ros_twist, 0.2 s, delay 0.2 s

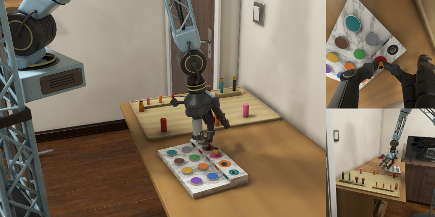R 440 -407 63, 12 -12 -99, 92 38 6, 11, tips 0 -18 176, 30 108 171, 0 17 178, -30 107 171. Camera -374 -1220 690, 56 72 -41, 78 -63 -4

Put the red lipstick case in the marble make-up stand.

twist: {linear: {x: 0.001, y: 0.000, z: -0.007}, angular: {x: 0.00, y: 0.00, z: 0.00}}
gripper: {position: 0.011}
thumb: {thumb_x: 0.000, thumb_y: -0.040, thumb_z: 0.010}
index: {index_x: 0.000, index_y: 0.001, index_z: 0.007}
middle: {middle_x: 0.000, middle_y: 0.060, middle_z: 0.020}
ring: {ring_x: 0.000, ring_y: 0.001, ring_z: 0.007}
